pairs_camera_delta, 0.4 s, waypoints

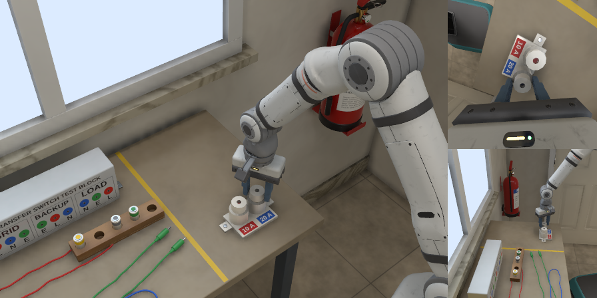R 78 102 1280, 0 71 71, -92 -27 27, 42. Camera 1047, 0 -70 -71

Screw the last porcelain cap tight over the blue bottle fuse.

position x=+0 y=+0 z=+1 rotation rx=-0.4 ry=-37.0 rz=-36.9
